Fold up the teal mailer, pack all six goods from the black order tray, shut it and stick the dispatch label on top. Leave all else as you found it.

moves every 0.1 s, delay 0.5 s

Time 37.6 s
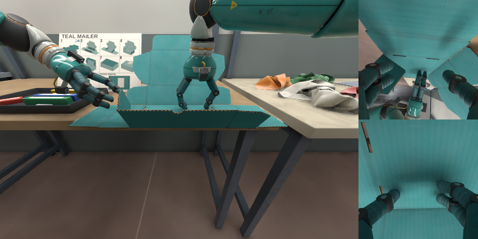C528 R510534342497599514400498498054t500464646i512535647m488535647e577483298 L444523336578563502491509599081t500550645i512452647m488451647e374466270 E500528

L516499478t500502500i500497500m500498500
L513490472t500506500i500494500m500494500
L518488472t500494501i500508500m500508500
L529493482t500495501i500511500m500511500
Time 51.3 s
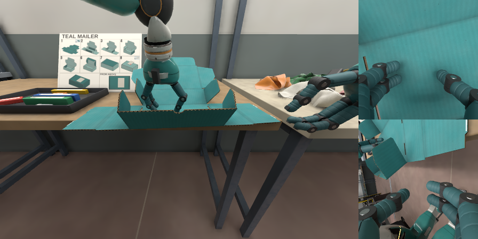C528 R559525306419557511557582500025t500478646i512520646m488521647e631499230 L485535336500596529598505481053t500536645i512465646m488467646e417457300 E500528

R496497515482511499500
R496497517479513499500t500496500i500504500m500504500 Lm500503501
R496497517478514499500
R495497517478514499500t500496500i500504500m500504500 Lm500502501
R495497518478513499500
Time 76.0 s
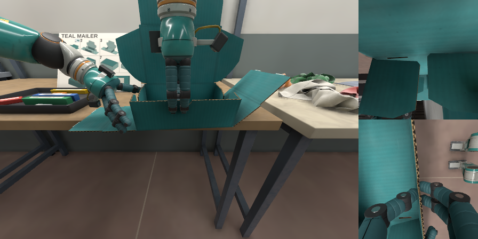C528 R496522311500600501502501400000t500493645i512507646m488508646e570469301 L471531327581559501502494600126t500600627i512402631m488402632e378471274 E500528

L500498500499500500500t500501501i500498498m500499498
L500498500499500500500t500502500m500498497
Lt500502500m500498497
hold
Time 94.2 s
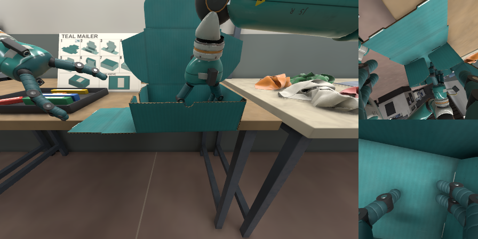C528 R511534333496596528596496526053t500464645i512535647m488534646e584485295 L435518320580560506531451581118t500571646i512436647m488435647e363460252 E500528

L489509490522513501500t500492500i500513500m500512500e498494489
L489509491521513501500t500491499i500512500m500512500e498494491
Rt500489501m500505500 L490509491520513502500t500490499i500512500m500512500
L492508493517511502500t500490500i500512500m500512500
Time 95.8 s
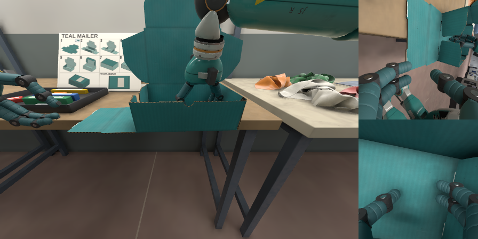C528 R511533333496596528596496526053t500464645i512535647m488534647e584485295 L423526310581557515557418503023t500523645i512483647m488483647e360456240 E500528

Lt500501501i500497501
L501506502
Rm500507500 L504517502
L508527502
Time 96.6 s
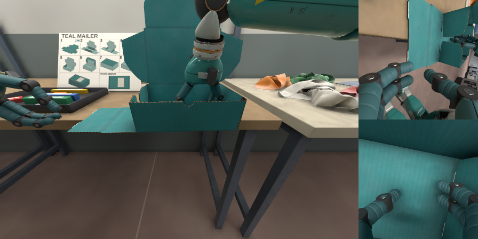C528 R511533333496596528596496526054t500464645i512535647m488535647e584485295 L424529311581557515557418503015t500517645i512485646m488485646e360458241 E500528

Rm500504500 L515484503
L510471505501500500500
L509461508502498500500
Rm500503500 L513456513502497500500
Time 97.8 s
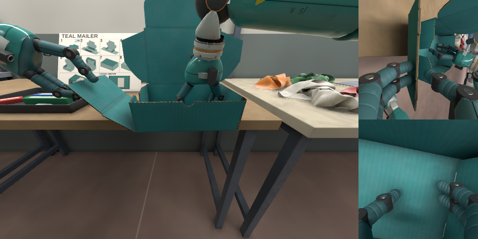C528 R511533333496596528596496526054t500464645i512535647m488537647e584485295 L446511321580555523556417503016t500517645i512484647m488483647e361457246 E500528

L535513517503494492500m500503500
L518520513502496493500t500491497i500504499m500504499
L490519508t500498500i500501500m500500501
Rm500501500 L473517504500499500500i500499500
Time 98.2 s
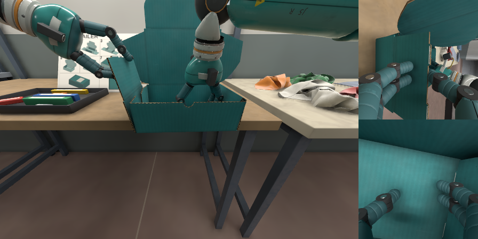C528 R511534333496596528597496526054t500465645i512535647m488537647e584485295 L468503332582546535548413502022t500522647i512484647m488481647e368461262 E500528

Rm500500501 L469518503500499502500m500494503
Rm500499500 L478519503500499505500t500503500i500497500m500491502
L493520503500500509500t500502500m500491502
Rt500489502 L504517503500500513500t500503500i500497500m500495500
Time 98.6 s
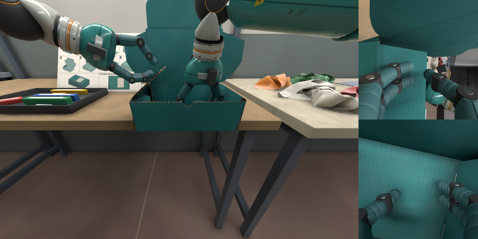C528 R511534333497596528597496526054t500465645i512535647m488537647e584485295 L475508338583538541541409502010t500515645i512486646m488489645e372469267 E500528

L506510502500499513500t500503500i500498500m500499500
Rm500499500 L504504501500498513500m500501499
L504503501500498513500
Rm500499500 L505502502501498513500
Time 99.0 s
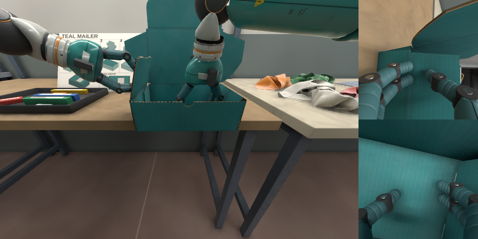C528 R511534333497596529597496526054t500465645i512535647m488537647e584485295 L466515338580542542546411502017t500517646i512484646m488483647e369472262 E500528

L505503502501497518500t500499500
Rm500499500 L506503503502496524500
Rt500488502 L507503504503496528500
L508504505503496529500
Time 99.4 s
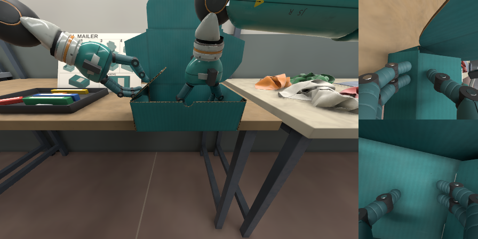C528 R511534333497596529597496526053t500465645i512535647m488536647e584485295 L468518339569557544563422502022t500521645i512482646m488481647e375455271 E500528

Rm500499500 L507507503504496528500
L506511502505496528500t500498500i500501500
L504519501507497527500t500495499i500504499m500505499
L503527501508497524500t500489497i500510497m500511497
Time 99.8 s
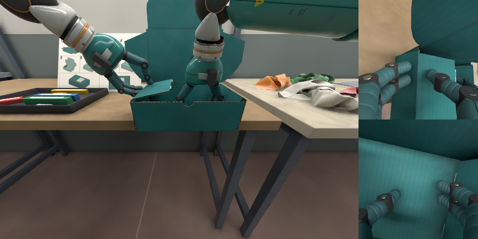C528 R511534333497596529597496526053t500465645i512535647m488536647e584485295 L470519339546574549584446503022t500520645i512481646m488482646e381453278 E500528

L500534500509497518500t500488496i500510496m500512496
L500529500510498511500t500490496i500511496m500512496e524518514
L500526499506499505500t500491497
Rm500501500 L499519499502500502500i500511497m500512497
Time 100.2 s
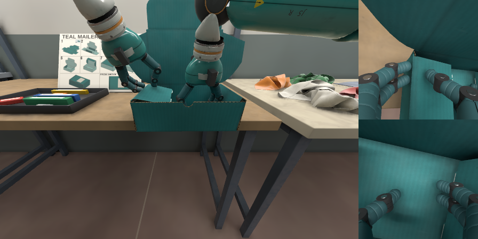C528 R511534333496596529597496525053t500465645i512535647m488535647e584485295 L472519341513580558598482503021t500519644i512482646m488480647e396451290 E500528

L499515498t500491497m500512496
L499516498499500501500t500490496i500512496m500513496
hold
L499516499498500500500t500489496i500514496m500514496
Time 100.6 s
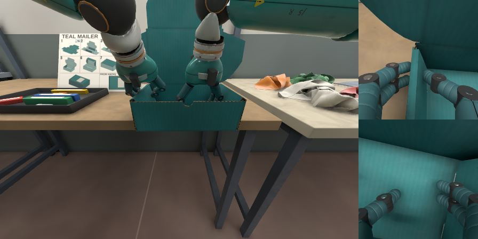C528 R511534333496596529597496525053t500465645i512535647m488535647e584485295 L471527341497572570600499505013t500513642i512483645m488483646e406456296 E500528

Lt500488495i500514495m500514495
Rm500502500 L499514498
L499513498t500487495i500515495m500515495
Rt500488501 L499512499
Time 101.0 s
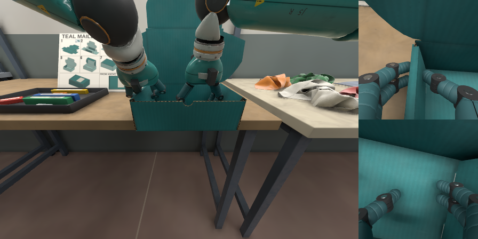C528 R511534333496596529597496525053t500465645i512535647m488535647e584485295 L471528341496569572600500505012t500513642i512483645m488483645e406457296 E500528

L499511499t500485494i500516494m500517494
L499510498
L499509498t500484493i500517494m500518494
Rm500503500 L499508499
L500507499t500483492i500518493m500519493
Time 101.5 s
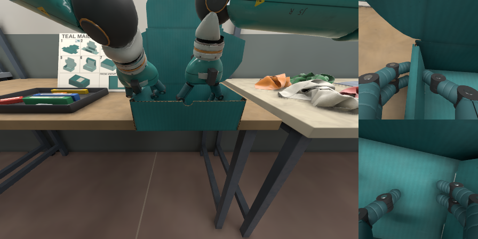C528 R511534333496596529597496525053t500465645i512535647m488535647e584485295 L471528341496569572600500505012t500512642i512484645m488483645e406457296 E500528

Rt500488502 L500507499t500482491i500519492m500519492
L500506499
L500505499t500481490i500520492m500520492
Lt500480489i500520491m500521491
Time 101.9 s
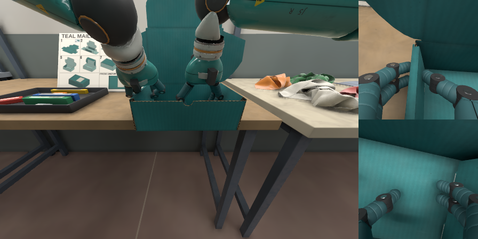C528 R511534333496596529597496525053t500465645i512535647m488535646e584485295 L471528341496570572600500505011t500512642i512484645m488484645e406457296 E500528

L500504499
Rt500487502m500503501
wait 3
L500503499
Rm500504500
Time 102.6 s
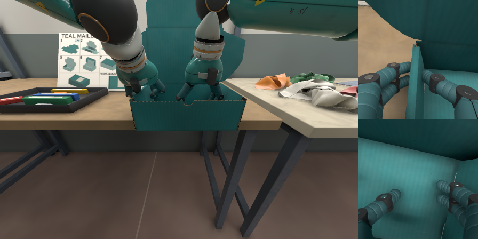C528 R511533333496596528597496526053t500465645i512535647m488535647e584485295 L471527341496570571600500505010t500512642i512485645m488484646e406456296 E500528

L500502499
hold
hold
L500501499
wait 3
L500500499
hold
Rm500504501 L500499499
hold
Rt500487501
L500498499
hold
Rm500504500 L501498500
hold
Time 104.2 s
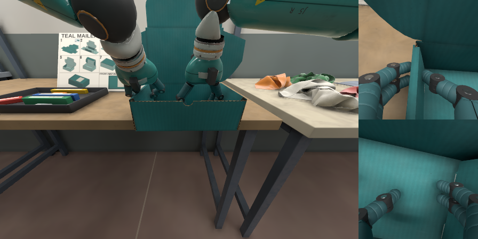C528 R511533333496596528597496526053t500465645i512535647m488535647e584485295 L471527341496571571600500505010t500512642i512485645m488484646e406456295 E500528

hold
Rt500488502 L501502500501501500500t500485493i500516494m500517493
L501506500502501500500t500491496i500511496m500512495
L501510500t500494498i500508497m500509497
L500514500501500500500t500496499i500507498m500507498
L500517499t500498500i500506498m500506498
L500521499499500500500t500499501i500505499m500505499
L500520500500500500500t500499500i500504499m500505499
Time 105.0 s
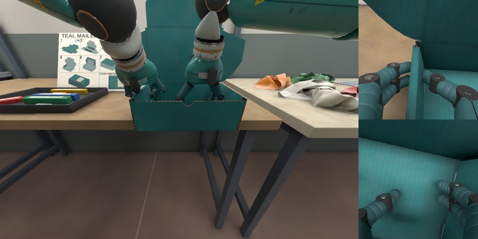C528 R511534333496596528596496526053t500464645i512535647m488535647e584485295 L471527341496570571600500505010t500512642i512485645m488484646e406456295 E500528

L500517500m500504499
L500515500t500499499m500505499
L499514500500500500500t500499500i500505499m500505499
hold
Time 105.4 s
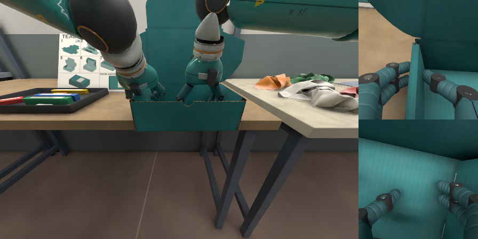C528 R511534333496596529597496526054t500465645i512535647m488536647e584485295 L471530341496567574600500505014t500514643i512483646m488483646e406460296 E500528

Lt500499500
Lm500505499
Rm500502501 L499511501501501500500i500504499m500504499
L498508502500502503500t500499500i500501500m500501500e503500501
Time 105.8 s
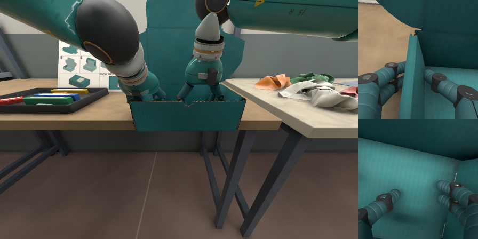C528 R511534333496596529597496526054t500465645i512535647m488536647e584485295 L471532341496568574600500505017t500515644i512481646m488481646e407461297 E500528

L498505504499503505500t500501500i500499500m500499500e504495501
L498502506499503505500t500502500i500498500m500498500
L497500506498502504500t500498500i500504499m500504499
L497499504499501503500t500485495i500514496m500514496
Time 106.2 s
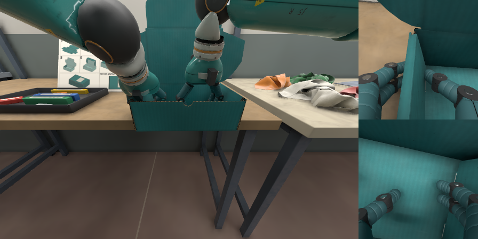C528 R511534333496596529597496526054t500465645i512535647m488536647e584485295 L471532341496568573600500505018t500516644i512481646m488481647e407461297 E500528

Rm500502500 L498500503t500474488i500522492m500522492
Lt500473485i500523490m500521490
Lt500477487i500523490m500521491
Lt500478488
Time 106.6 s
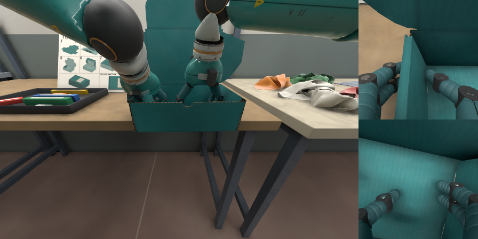C528 R511534333496596528597496526054t500464645i512535647m488536647e584485295 L471533341494570571600507502022t500519644i512479647m488479647e409459297 E500528

Rt500489502
hold
hold
L501500501500501498500
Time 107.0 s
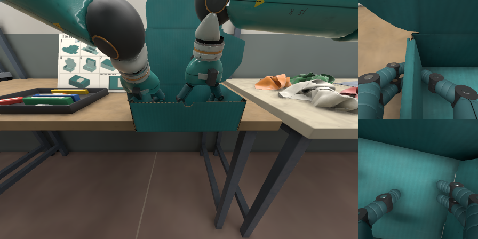C528 R511534333496596528597496526054t500464645i512535647m488536647e584485295 L471533342492571570600509502008t500510642i512484645m488486645e409458297 E500528

L500499501500501497500
L500499501500501496500
L500498501501501495500
Rt500489501 L500497501501501494500
Rm500501500 L500496501501501493500
L500496501501501493500
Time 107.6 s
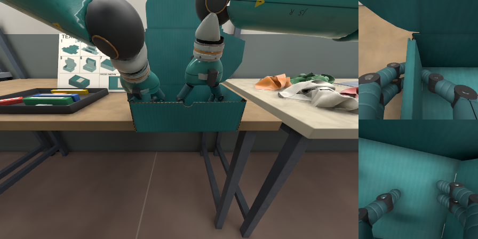C528 R511534333496596528597496526054t500465645i512535647m488536647e584485295 L470533342493571570600507502008t500510643i512485645m488486645e408458296 E500528

Rm500501500 L500496501500501493500i500519491
L500496501500501493500
L500495501501501493500
L500496501501500494500
